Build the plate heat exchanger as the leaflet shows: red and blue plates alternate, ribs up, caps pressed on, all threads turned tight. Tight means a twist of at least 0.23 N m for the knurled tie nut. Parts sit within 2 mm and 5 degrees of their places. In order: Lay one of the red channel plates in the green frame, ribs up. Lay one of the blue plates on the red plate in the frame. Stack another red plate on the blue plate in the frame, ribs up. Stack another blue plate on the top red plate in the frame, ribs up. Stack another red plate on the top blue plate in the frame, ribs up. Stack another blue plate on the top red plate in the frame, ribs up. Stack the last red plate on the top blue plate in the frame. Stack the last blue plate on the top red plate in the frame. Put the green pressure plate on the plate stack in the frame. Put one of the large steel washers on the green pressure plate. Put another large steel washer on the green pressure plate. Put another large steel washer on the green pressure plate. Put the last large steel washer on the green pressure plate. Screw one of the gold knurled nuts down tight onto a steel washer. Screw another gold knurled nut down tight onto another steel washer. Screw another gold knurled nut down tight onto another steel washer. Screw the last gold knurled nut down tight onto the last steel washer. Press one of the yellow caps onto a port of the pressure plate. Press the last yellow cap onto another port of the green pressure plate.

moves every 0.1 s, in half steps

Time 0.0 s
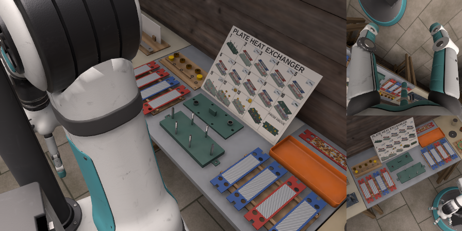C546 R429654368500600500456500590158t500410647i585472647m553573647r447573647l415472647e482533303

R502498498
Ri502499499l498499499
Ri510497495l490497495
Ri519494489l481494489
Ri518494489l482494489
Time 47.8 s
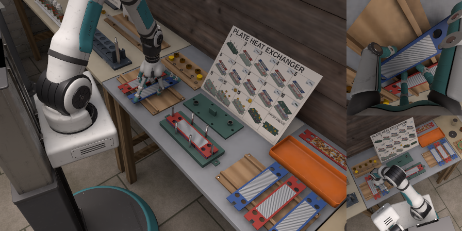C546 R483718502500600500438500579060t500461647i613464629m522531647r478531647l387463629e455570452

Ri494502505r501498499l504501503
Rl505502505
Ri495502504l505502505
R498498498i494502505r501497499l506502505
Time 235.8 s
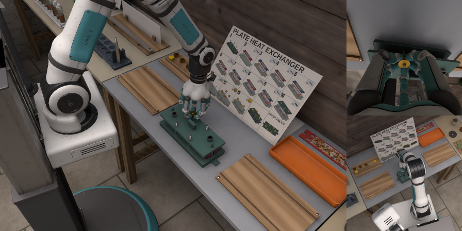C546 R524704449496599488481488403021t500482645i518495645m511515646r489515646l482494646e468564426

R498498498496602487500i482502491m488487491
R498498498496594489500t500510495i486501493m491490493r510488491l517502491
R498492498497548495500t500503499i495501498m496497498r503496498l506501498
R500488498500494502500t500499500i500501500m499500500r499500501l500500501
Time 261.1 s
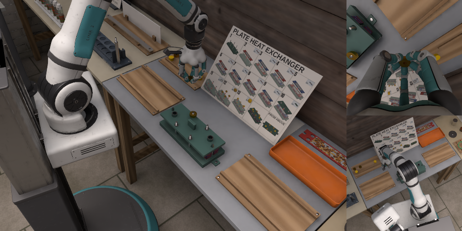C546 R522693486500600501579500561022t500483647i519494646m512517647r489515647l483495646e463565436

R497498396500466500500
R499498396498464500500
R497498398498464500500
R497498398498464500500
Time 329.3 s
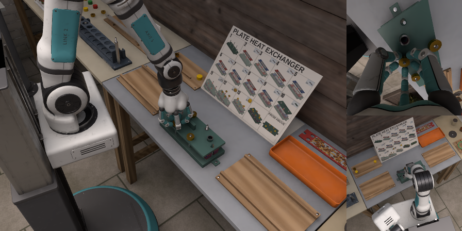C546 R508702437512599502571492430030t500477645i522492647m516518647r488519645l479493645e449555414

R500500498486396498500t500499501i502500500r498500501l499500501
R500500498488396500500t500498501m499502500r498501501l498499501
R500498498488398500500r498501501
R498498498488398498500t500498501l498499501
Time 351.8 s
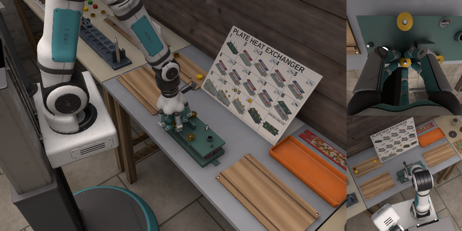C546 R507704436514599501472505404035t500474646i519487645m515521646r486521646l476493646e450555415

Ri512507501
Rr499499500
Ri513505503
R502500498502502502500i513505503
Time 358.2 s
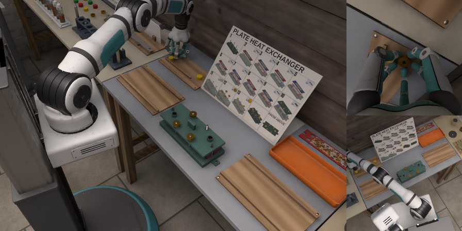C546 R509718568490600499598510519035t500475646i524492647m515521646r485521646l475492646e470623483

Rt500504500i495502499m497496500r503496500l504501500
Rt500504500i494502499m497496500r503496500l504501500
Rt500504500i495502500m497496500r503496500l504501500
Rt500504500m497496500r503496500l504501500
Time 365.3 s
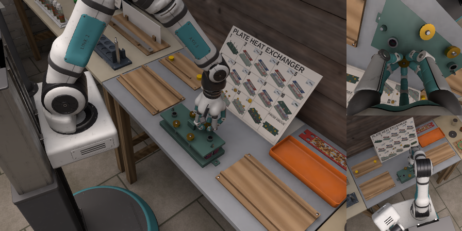C546 R536702433500600500472500596021t500481645i517495646m511515646r489515646l481494646e471563416

R498500498500586500500t500514492i479503488m488483488r513483487l520506488
R498500498500602500500
R498498498500602500500m487484488
R498498498502602500500t500513493i481507489m485485488r511481488l520503489
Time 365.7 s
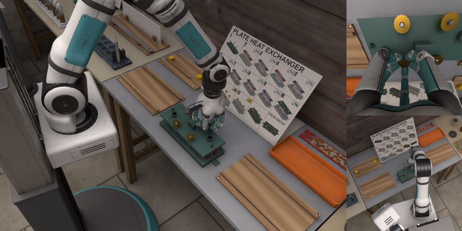C546 R536702433500600499541501591021t500482645i517494646m512514646r490516646l481495646e471563416

R498498498500602498500
R498498498500604500500
R498496498500604500500
R498496498500602500500
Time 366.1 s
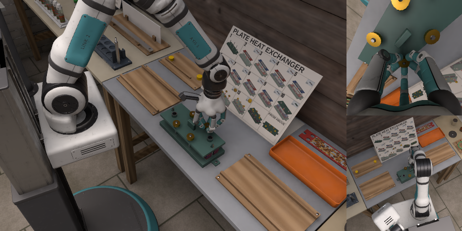C546 R536702433499600500593501536021t500482645i517495646m511515646r489515647l482494646e471563416

R498496498500602498500
R498496498500602498500
R498496498500602500500i479504488r512482487l519506489
R498496498500602500500
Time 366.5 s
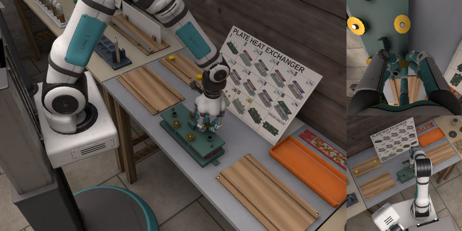C546 R536702433500600500592500460021t500482645i517495646m511515646r489515647l482494646e471563416

R498496498500602500500
R496496497500602500500
R496496497500602500500
R496496497500602500500
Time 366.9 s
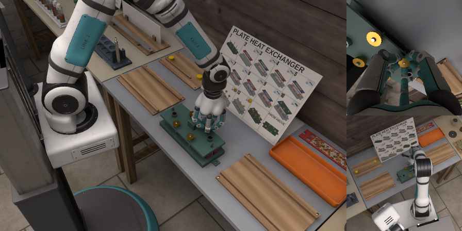C546 R536702433500600500537500407021t500481645i517494647m512514646r490515646l481498645e471563416

R496498497498604500500i480506487m484485487l519498490
R498498498498604500500
R498496500500602500500l519498490
R498496500500602500500
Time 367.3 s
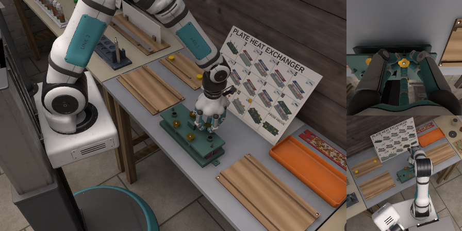C546 R536702433499600500461500408020t500481646i517495646m510515646r489514646l481496646e471563416

R498496500498602500500
R498496500498598502500t500511495i483504491m489488491r511486490l516501492
R500494500496564512500t500504498i493502497m496495497r504495497l507500497
R502490500496518524500t500500499i501500500m501500500r500501500l500501500
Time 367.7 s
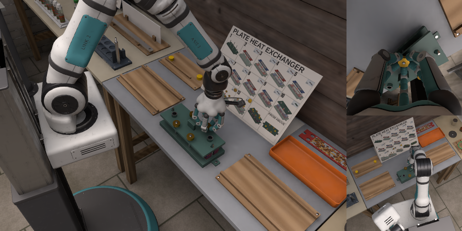C546 R536702433496600500413496451021t500481646i518495647m510515646r489514647l481495646e472564416

R502490500501464520500t500500499m500501500l499500500
R500492500509420510500t500500499i500500499m500501499r500501499
R498494500514400502500t500499500i500499499r500500499l499499499
R498498498514394500500t500497500i501498499m501502499r499502499l497499499
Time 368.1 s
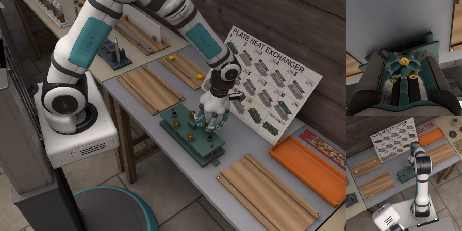C546 R536701433487599499447492416024t500479646i520495647m511516646r488516646l480495646e475566417

R498500498514394500500t500495500i505497499m504505500r496505500l496498500
R498500500514396502500t500495501i506497500m505505501l496498501
R498498498514396502500t500497501i504498500r498504501l497498501
R500498498514396502500
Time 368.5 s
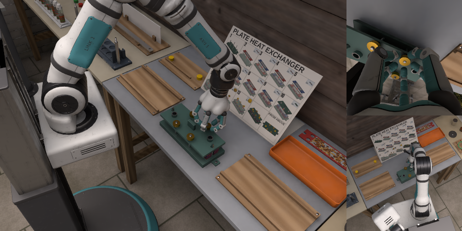C546 R536701433487599498524502403035t500474646i525492646m515521647r485520646l476493646e475566417

R500498498516396503500m501500500
R498500498516396503500l500499500
R498498498514396500500
R498498500514394500500m499500500
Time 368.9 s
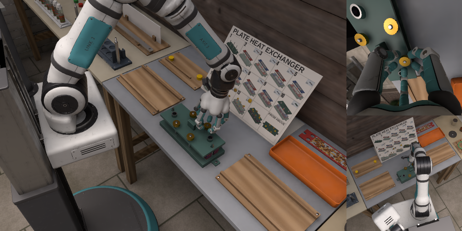C546 R536701433487599499586511450036t500474647i525492646m516521647r485521647l475492646e475566417

R498498500514394500500
R498498498514396502500
R500498498514396502500
R500500498514396500500
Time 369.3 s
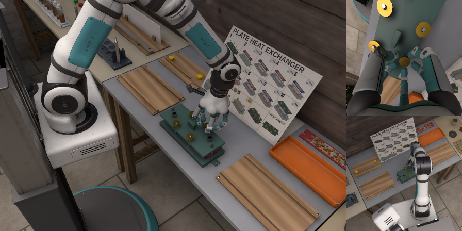C546 R536701433487599499595513528036t500474647i525492646m515521647r485521647l475492646e475566417

R498500498514396500500
R498498498514396502500
R498498500514396502500
R498498500514396500500
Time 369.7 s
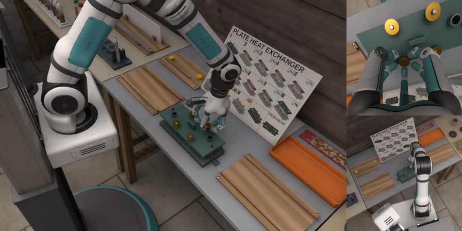C546 R536701433486599499546507588036t500474647i525492646m515521647r485521647l475492646e475566417

R498498498514396500500
R498498498514394502500
R500498498514394502500
R500498500514396500500
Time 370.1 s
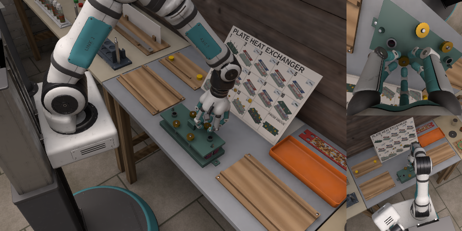C546 R536701433486599499468497595036t500474647i525492646m515521647r485521647l475492646e476566417

R498498500514396500500
R498498498514396500500
R498500498514396502500
R498500498514398502500t500501500m499499500r501498500
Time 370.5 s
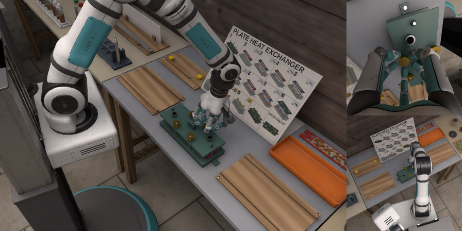C546 R536701433487599498410488543036t500474647i525492646m515521647r485521647l475492646e475566417

R498504498512422500500t500505500i496501501m497496500r503495500l504501501
R498508498508450499500t500508500i493502501l507502501
R498508498504476501500t500505500i490503500m497496500r504495500
R500502500500492500500t500505500i494502500m497495500r504495500l506502500
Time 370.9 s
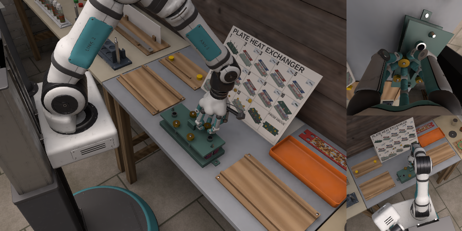C546 R536703433486599499401487501026t500480647i520493647m512518647r487517647l480493648e476567417

Rt500499500i495502499r501499499l502501499
Rt500504498i494502497m498497498r504495497l506502497
R498500498500506500500t500509495i486504492m493491493r508489492l514504492
R498500498496540499500t500514492i480506487m490486489r512483488l520506488
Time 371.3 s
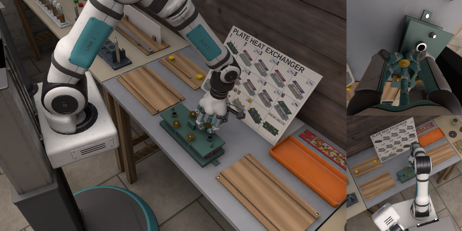C546 R536703433487599499401487502023t500480646i519494647m511515646r488516647l481494647e476567417

R498498498490580498500t500513493i481506488
R498498498486598498500t500513493i480507488l520505489
R498498498486602500500t500514492i479508486m488486489r513482487l522504487
R498498498486604500500t500514493r512482488
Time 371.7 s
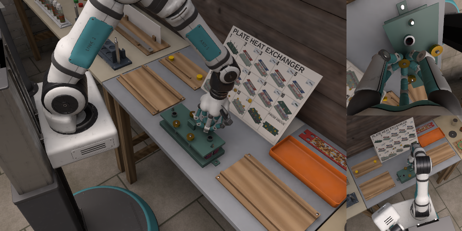C546 R536703433487599499425491565021t500482646i518494647m511514646r489515646l482495646e476567417

R498498498486604500500r512483488
R498498498486602500500l521503488
R498498498486602500500
R496498497486602500500
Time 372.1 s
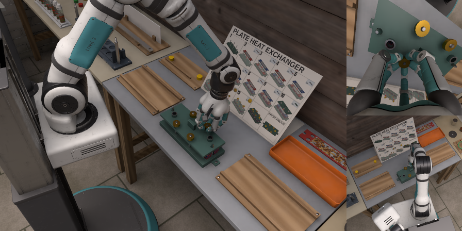C546 R536703433487599499493500600020t500481646i518493647m511514645r490515645l482495646e476567417

R497498495486602500500t500515492i478509486m487487490r511484490
R497498495486604500500
R496498497486604502500m487488490l521502488
R496498497486602502500
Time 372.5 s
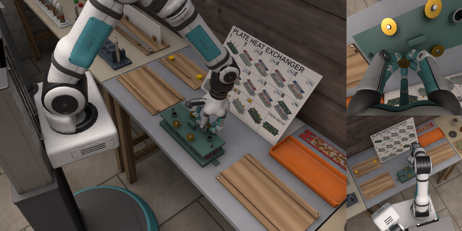C546 R537703433488599500566509575020t500481647i518493647m511514645r490514645l482495646e476567417

R496498497486602502500
R496498497486602502500
R496498497486604502500t500516491i477509485m488489492l521502488
R494498497486604502500
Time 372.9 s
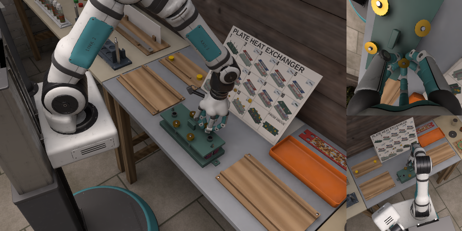C546 R537703433487599499599513505020t500481647i518493647m510513644r489514645l482494647e476567417

R494498497486602500500
R494498497486602500500
R496498497486602502500t500516490m490489493r513486490l522503487
R496498497488602502500
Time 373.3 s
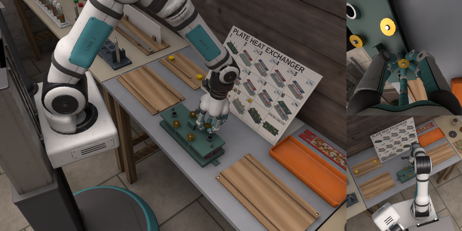C546 R537703433488599499574508433020t500481647i517494646m509514644r488514646l482493647e476567417

R494498497488604502500
R494498497486604502500i479508487m492488493r514485489
R496498497486602502500
R496498497488602500500
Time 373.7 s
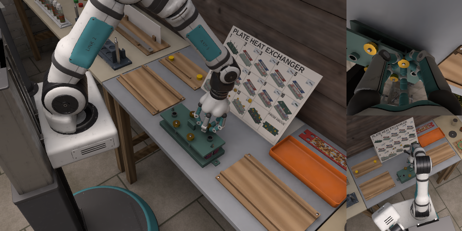C546 R537703433487599498504499400021t500481646i517494646m509515645r487515647l482493647e476567417

R496498497488602500500l523504486
R496498497486602500500
R496498499486604500500
R496498499488604500500r515484487
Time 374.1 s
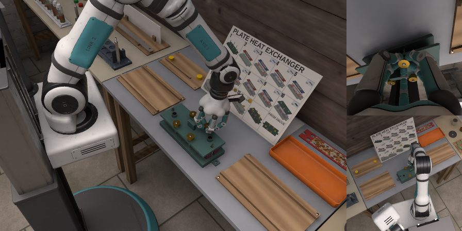C546 R537703433488599498432490427021t500482646i517494646m509515645r488515647l482494647e476567417

R496496497492574501500t500508496i489504494m496493496r508491494l512502494
R496490497498520502500t500499500i499500500m499500500r500499500l500499500
R496490497504468503500i501500500m500500499r499500500l499499500
R496490499510426502500r499501500
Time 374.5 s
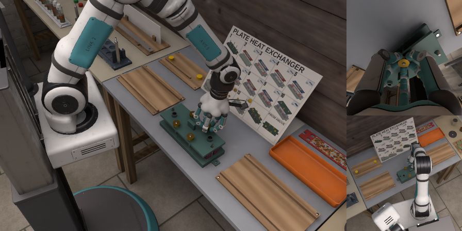C546 R536703433487599499419488443024t500479647i519493647m510516646r486516648l480492648e476566417

R498494500514402500500t500500499i500500499m500501499l500500499
R498498500514396502500i500500499m501501500l499500500
R498498498514396502500t500498499i502499499m503502500r498503500l497499500
R498498500514398500500i502498499m503502500l497500500
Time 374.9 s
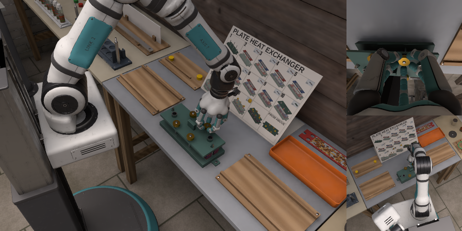C546 R536702433487599499481496402027t500478646i521494646m511518645r486517647l480492647e476566417

R498498500514398500500t500498500m502501500
R498500498514396502500m499500500
R500500498514396502500m501500501l499500500
R500498498514398500500i501500501
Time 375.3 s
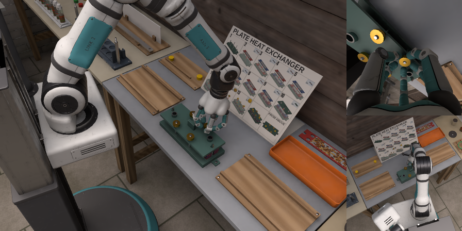C546 R536702433486599499556507418031t500477646i522492646m512519646r484519647l477492647e476566417

R498498498514398500500r501501500
R498498498514398502500t500499501
R498498500514396502500m501501500r501501499
R500498500514396500500
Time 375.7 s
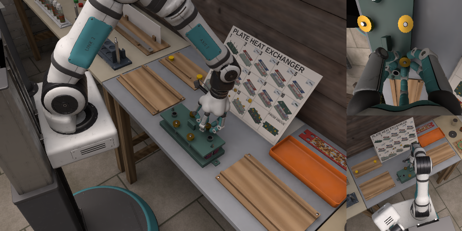C546 R536702433486599499598513483032t500476647i523492647m513519646r485520647l477492647e476566417

R498498498514398500500
R498500498514398502500
R498500498514396502500
R500498498514396500500
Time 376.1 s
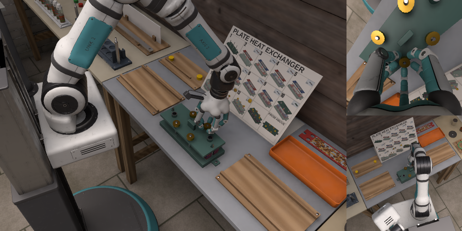C546 R536702433486599499580512558033t500475647i523492647m514520646r486520646l477492647e476566417

R498498498514398500500
R498498500514398500500
R498498500514398502500
R498498498514398502500
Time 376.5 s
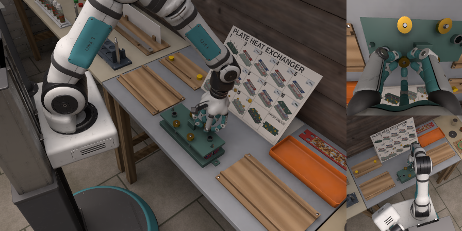C546 R536702433486599499516503599033t500475647i523492647m514520646r486520646l477492647e476566417

R500498498514396500500
R500498498514396500500
R498498500514398500500
R498500500514398500500
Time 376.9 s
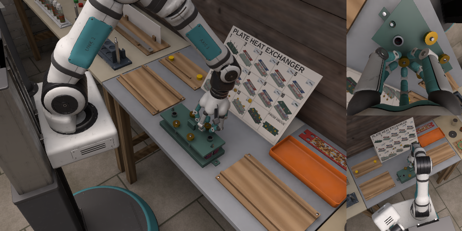C546 R536702433486599499441493580033t500475647i523492647m514520646r486520646l477492647e476566417

R498498498514396500500
R498498498514396500500
R498500498512412500500t500504500i497501500m499498500r502498500l504502499
R498506500508440501500t500505500i495502500m498496500r503496500l506502499
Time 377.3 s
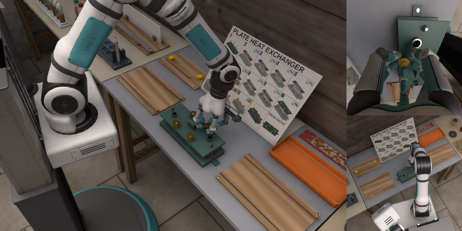C546 R536702433487599499402487518032t500476647i523492647m514520646r486520646l477492647e476566417

R498506500504468501500t500505500
R500502498502488500500t500501500i495502500m497496500r503496500l505502500
R498500498i499500499m497497500r503496500l499500500
R498500498500500500500t500502499i498500499m498498500r500499499l501500499
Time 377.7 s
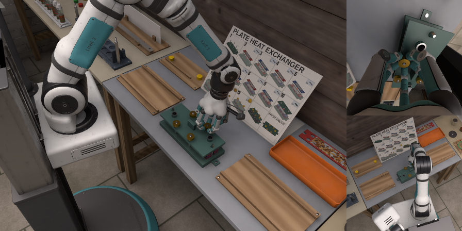C546 R536703433486599499401486503025t500479647i519494647m511516647r488516647l480494647e477567417

Rt500508496i491503495m496494496r505493495l509503495
R498500498496524499500t500513494i484506492m492489492r509487491l517505491
R498500498492566499500
R498498498488592498500t500511495
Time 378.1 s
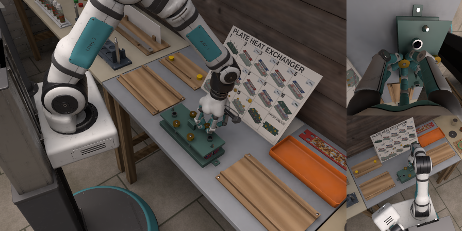C546 R536703433487599499407488535022t500481646i517494646m511515646r489516646l482495646e477567417

R498498498486600498500i485505491m492489492r508486491l516504491
R498498500486602500500t500513493i482506489m490486490r510483489l520504489
R498498498486604500500t500515492i480507488m489485489r511482488l521505488
R498498498486604500500
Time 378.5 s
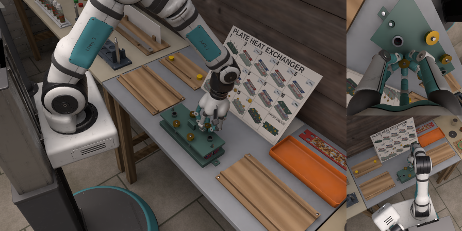C546 R536703433487599499459496591021t500481646i517494647m511514646r490516645l482495646e477567417

R498498498486602500500i481508487r510482489
R498498498486602500500r509482489l521504488
R496498497486602500500
R497498495486602500500
